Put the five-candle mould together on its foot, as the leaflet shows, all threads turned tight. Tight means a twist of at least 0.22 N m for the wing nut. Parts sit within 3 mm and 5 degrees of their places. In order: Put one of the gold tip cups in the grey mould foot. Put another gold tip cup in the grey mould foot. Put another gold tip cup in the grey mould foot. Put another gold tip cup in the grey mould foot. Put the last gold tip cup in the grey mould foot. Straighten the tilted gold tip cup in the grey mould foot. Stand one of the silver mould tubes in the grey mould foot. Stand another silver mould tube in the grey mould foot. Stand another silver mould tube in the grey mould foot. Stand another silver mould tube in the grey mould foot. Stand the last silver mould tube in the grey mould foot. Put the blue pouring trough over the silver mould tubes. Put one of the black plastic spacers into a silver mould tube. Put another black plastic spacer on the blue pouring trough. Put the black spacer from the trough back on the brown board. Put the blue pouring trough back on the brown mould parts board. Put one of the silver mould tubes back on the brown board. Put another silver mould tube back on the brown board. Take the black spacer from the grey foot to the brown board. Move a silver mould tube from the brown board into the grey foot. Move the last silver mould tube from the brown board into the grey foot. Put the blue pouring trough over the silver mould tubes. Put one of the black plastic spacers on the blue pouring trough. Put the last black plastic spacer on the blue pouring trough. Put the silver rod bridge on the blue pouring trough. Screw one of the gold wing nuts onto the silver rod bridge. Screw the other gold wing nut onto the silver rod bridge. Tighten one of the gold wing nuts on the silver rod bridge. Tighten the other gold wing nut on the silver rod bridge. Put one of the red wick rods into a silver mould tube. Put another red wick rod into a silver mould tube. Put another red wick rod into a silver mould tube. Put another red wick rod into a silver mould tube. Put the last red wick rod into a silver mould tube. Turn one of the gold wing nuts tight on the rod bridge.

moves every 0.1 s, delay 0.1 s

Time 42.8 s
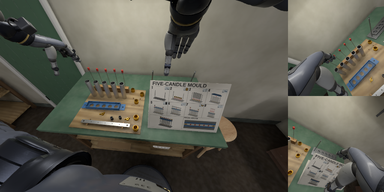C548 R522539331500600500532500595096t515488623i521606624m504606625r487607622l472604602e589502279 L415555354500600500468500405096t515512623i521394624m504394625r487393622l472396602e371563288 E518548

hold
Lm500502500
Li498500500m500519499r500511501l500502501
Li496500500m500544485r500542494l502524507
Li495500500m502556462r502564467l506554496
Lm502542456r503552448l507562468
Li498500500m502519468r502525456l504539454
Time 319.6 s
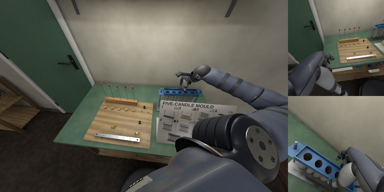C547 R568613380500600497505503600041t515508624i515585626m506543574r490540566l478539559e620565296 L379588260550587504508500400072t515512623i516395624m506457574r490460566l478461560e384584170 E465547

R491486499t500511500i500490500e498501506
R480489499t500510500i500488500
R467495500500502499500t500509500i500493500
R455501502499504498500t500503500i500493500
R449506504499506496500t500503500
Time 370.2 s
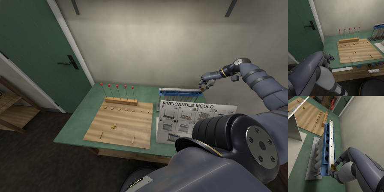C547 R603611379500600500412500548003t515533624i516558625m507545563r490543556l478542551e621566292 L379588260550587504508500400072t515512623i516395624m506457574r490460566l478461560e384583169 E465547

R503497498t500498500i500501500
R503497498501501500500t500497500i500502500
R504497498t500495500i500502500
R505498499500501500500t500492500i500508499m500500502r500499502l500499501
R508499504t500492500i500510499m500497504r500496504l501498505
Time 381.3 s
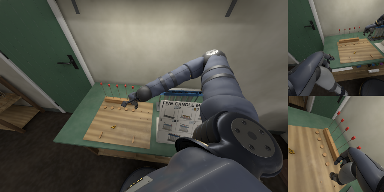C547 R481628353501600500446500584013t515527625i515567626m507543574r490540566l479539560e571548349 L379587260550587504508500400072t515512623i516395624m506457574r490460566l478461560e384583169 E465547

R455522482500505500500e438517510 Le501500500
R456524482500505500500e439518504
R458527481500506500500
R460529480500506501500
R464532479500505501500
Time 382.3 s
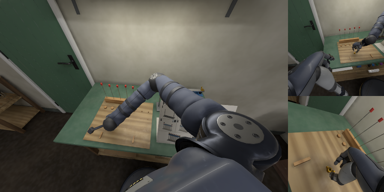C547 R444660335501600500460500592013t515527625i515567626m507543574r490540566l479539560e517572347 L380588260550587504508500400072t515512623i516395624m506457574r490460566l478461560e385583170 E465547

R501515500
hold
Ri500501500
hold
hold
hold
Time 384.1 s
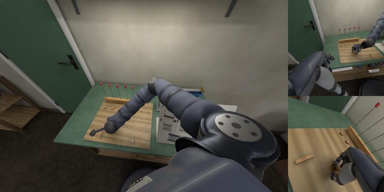C547 R444665334500600500460500592013t515527624i515567625m507543574r490540566l479539560e516577345 L379588260550587504508500400072t515512623i516395624m506457574r490460566l478461560e384583170 E465547

hold
hold
hold
Ri499500500
hold
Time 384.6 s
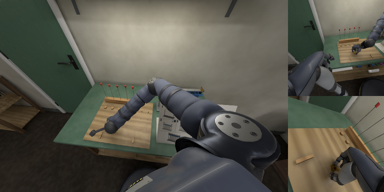C547 R444665335500600500460500592013t515527624i515567625m507543574r490540566l479539560e516577345 L379588260550587504508500400072t515512623i516395624m506457574r490460566l478461560e384583170 E465547

hold
Ri500500501
Ri500500501
Rt500499500i501500500
R501502500t499500500i500501500
hold
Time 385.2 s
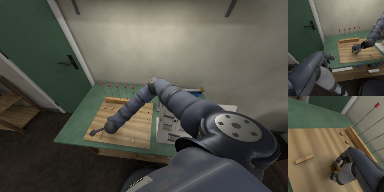C547 R444665335500600500460499592013t516527624i515567626m507543574r490540566l479539560e516577345 L379588260550587504508500400072t515512623i516395624m506457574r490460566l478461560e384583170 E465547

Ri500501500
Rt499500500
hold
Rt499502500i500498500
R501502501t499505500i500495500
hold
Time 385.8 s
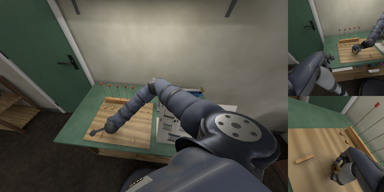C547 R444665335500600500460499592013t516527624i515567625m507543574r490540566l479539560e516577345 L379588260550587504508500400072t515512623i516395624m506457574r490460566l478461560e384583170 E465547

Rt500505500i501494500
Rt500505500i501494500
R502503500i501493500
Rt500505500i501492499
Rt500500499
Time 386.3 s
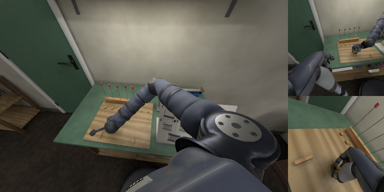C547 R444665335499600501460499592005t515533625i515563627m507543574r490540566l479539560e516577345 L379588260550587504508500400072t515512623i516395624m506457574r490460566l478461560e384583170 E465547

Rt500505498i501491497l500500499
Rt501511496i502486495m500500497r500500497l500500498
R502502498t502516495i503483494l501500497
R502494498m500500497r500500497
R502482499m500500497r500500497l501501497
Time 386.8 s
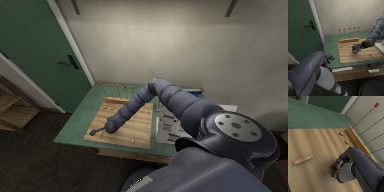C547 R444665335499600501460499592002t515534624i516559626m507543572r490540564l479539558e516577345 L379588260550587504508500400072t515512623i516395624m506457574r490460566l478461560e384583170 E465547

R507469504t501510497i501490497m500500497r500500497e510479510
R515463507t500506498i500494498m500500497r500500497l500500498e517472513
R524461511t501507498m500500497r500500497l500500498
R532461515t501509497i501491497m500500497l500500498
R537465517500495499500t502511497i502490497m500500497r500501498l500501498
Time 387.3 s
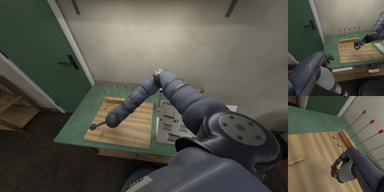C547 R450650337500600500460499592002t515534624i516560626m507543568r491540560l479540554e524567350 L380588260550587504508500400072t515512623i516395624m506457574r490460566l478461560e384583170 E465547

R540468519500489499500t501512496i502488496m500500497l500501498e556469509
R542472520499485500500t501511497i502489497r499501498e565467504
R543473521499483500500t501509497i501491497m500501498l500501499
R544476522500482499500t501507498i501492498r499501499l500501499
R544478523500481499500t501506499i501493498r500502500l500501500
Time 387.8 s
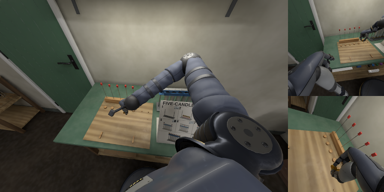C547 R472633347500600500443500582002t515535624i516560626m507544564r490541557l478541552e555551353 L379587260550587504508500400072t515512623i516395624m506457574r490460566l478461560e384583169 E465547

R544480523500481500500t501508498i501492498m500500501
R544481524500481500500t501510497i501490497r500501500e568498468
R544481525500481500500t501512496i501489496m499500500e559504465
R543481526500482500500t502513496i502487496r500500499e547505466
R542481526500482499500t502514496i503485495m500501499
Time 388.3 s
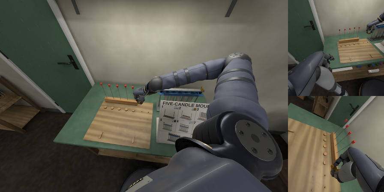C547 R495622360500600500418500557002t515535624i516560626m507544564r490543557l478542552e591547339 L379588260550587504508500400072t515512623i516395624m506457574r490460566l478461560e384583170 E465547

R541482525500482499500t502514495l500500499
R541481526500482499500
R541479526500481500500
R540479526500481500500
R537480525500482500500
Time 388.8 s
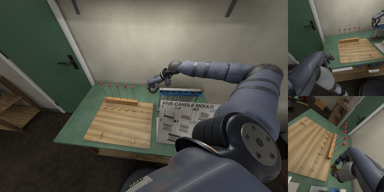C547 R518612373501600500404500528002t516535624i517559626m507545563r490543556l478542551e606550325 L379588260550587504508500400072t515512623i516395624m506457574r490460566l478461560e384583170 E465547

R530485521500485499500
R521492515500489499500
R512503509500493499500
R506513504499496499500t501509497i500490496
R503513501t501505499i499493498
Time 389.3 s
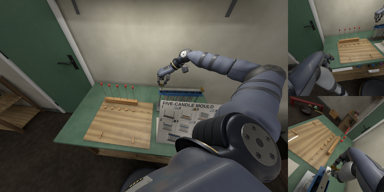C547 R532606383500600500400500505002t516535624i517559626m507545563r490543556l478542551e606550325 L379588260550587504508500400072t515512623i516395624m506457574r490460566l478461560e384583169 E465547

R501507500m500499501r500500501l501500501
R500501500501500500500i501494498
Rt501507498m500499502l501499502
hold
R500499500
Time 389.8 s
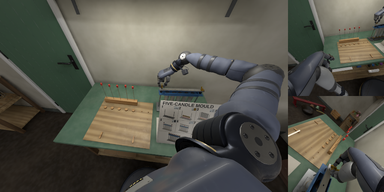C547 R532609383501600500400501503003t516534624i516559626m507544564r490543557l478542552e605550325 L379588260550587504508500400072t515512623i516395624m506457574r490460566l478461560e384583169 E465547

R500497500
R500496498501500502500
R500498494504500505500
R501499494504500504500
R501500497502500502500
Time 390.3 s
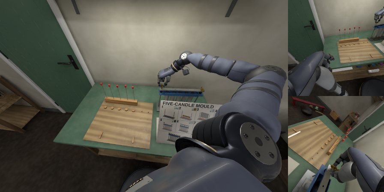C547 R532608382497600503400497503002t516534624i516560626m507544565r490543557l479541552e607551323 L379588260550587504508500400072t515512623i516395624m506457574r490460566l478461560e384583169 E465547

hold
hold
R499500500
hold
hold
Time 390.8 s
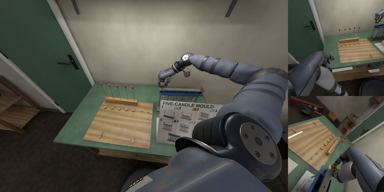C547 R532608382496600504400496503002t516534624i516560626m507544565r490543557l479541552e608552322 L379588260550587504508500400072t515512623i516395624m506457574r490460566l478461560e384583169 E465547

R501501500
R501503500
R501504500
R500504500
R500504500
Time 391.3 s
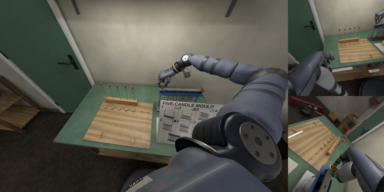C547 R533609382496600504400496503002t516534624i516560626m507544565r490543557l479541553e608552322 L379588260550587504508500400072t515512623i516395624m506457574r490460566l478461560e384583169 E465547

R500504499
hold
R500501500
Rt500507498i501493498r500500501
Rt500506498i501494498
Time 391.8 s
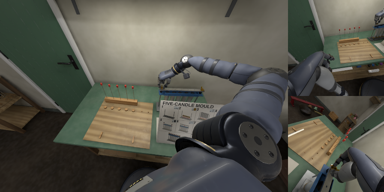C547 R533611382496600504400496503001t516535624i516559625m507544565r490543557l479541553e608552322 L379588260550587504508500400072t515512623i516395624m506457574r490460566l478461560e384583170 E465547

R500499501500499500500t500504499i501496499
R501499502500495499500t500501500i500499500r500500499
R502499502499492498500t500499500i500501500
R502499503498491498500t500497500i500502500
R503499503498491498500t499496500i499503499
R503500503498491498500t499495500i499504499
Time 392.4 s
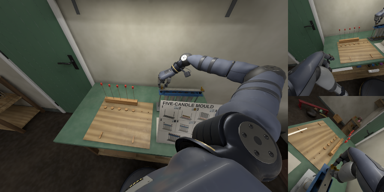C547 R533611382497600503400497494004t517534624i516562626m507544565r490542557l479541553e606551325 L379588260550587504508500400072t515512623i516395624m506457574r490460566l478461560e384583170 E465547

R503500504498492498500t499490500i499510499m500499503r500500503l500499502
R503500509499495498500i499509499m500498504r500500504l501498503
R504500513i500508499m499500507r500499503l500499505
R508500513i500501500m499501506r500500502e493495505
R512500509i501498501r500500502l500500503
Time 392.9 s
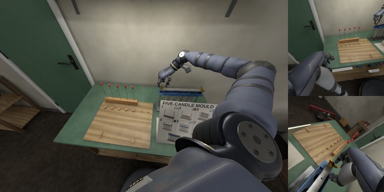C547 R535611386500600500402500482020t515523624i514574625m507543569r490542561l479539556e601549330 L379588260550587504508500400072t515512623i516395624m506457574r490460566l478461560e384583169 E465547

R515500503i500497501m500500502r500500502
R517501497
R515501491i500495499m500500501r499500502l500500501
R511501487i501494499
R504501484i502493499r500500502
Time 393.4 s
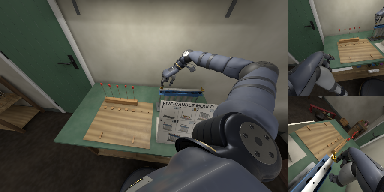C547 R542611387500600500402500483022t515522624i514576626m506543574r490542563l479539559e604550327 L380588260550587504508500400072t515512623i516395624m506457574r490460566l478461560e385583169 E465547

R498500482i502494500r500499501
R492500484i502494500
R487500487r500499501
R483501494
R482502502i500503501
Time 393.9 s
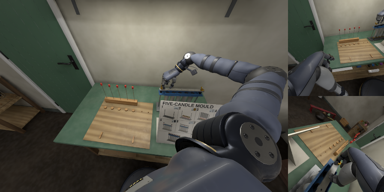C547 R540611380500600500401500483017t515522624i516565625m506543574r490541565l478539559e607551324 L379588260550587504508500400072t515512623i516395624m506457574r490460566l478461560e384583170 E465547

R484502509i500505501
R489501514i499507501
R496500517i499507501
R503500518i498506500
R509500515i498504500
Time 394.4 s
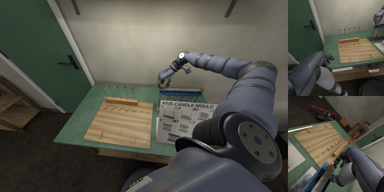C547 R534611384500600500402500482019t515523624i516570626m506544574r490541566l478539559e602549330 L379588260550587504508500400072t515512623i516395624m506457574r490460566l478461560e384583170 E465547

R514500511i498501500
R516500504i499498500
R517500497i499495499
R514500490i500494499
R510500486i501493499
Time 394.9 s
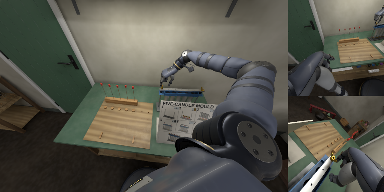C547 R541611388500600500402500482023t515522624i514577626m506544574r490541566l478539559e603549329 L380588260550587504508500400072t515512623i516395624m506457574r490460566l478461560e385583169 E465547

R503500483i501492499
R497500481i501493500
R491500484
R486501488
R483502495
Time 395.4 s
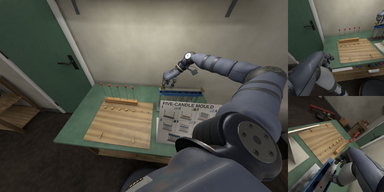C547 R541611381500600501401500483018t515522624i515567625m506543574r490541566l478539559e607551323 L379588260550587504508500400072t515512623i516395624m506457574r490460566l478461560e384583169 E465547

R482502503i501504500
R485502509i500506501
R490501512i500508501
R493500511i498510502
R498501506i498506500
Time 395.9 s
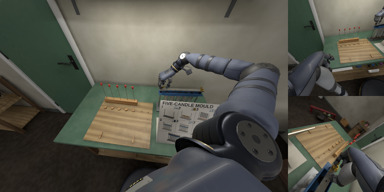C547 R535611383500600500402500482018t515523624i516568625m506544574r490541566l478539559e603550328 L379588260550587504508500400072t515512623i516395624m506457574r490460566l478461560e384583170 E465547

Ri498505500
R500500501i498503500
hold
R499500502i499500500
R502500508i499499500
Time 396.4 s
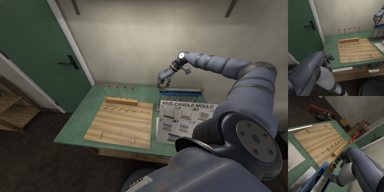C547 R534611384500600500402500482021t515522624i515575626m506544574r490541566l478539559e602550329 L379588260550587504508500400072t515512623i516395624m506457574r490460566l478461560e384583170 E465547

R505500513i499498500e493495505
R510500513
R514500509i500496500
R516500502
R516500496i501494499
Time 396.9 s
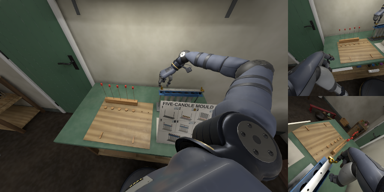C547 R538612388500600500402500482022t515522624i514576626m506544574r490541566l478539559e601549330 L379588260550587504508500400072t515512623i516395624m506457574r490460566l478461560e385584169 E465547

R514500490i501493499
R509501485i501492499
R502500483i501493499
R496500482i501493499
R490500485
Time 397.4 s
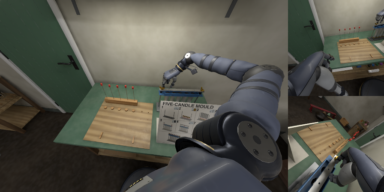C547 R543612383500600501401500483020t515522624i514572625m506543574r490541566l478539559e606551324 L379588260550587504508500400072t515512623i516395624m506457574r490460566l478461560e385584169 E465547

R486501489i501498500
R483502497i501502500
R482502504i500505501
R485501510i500507501
R490501514i499509502
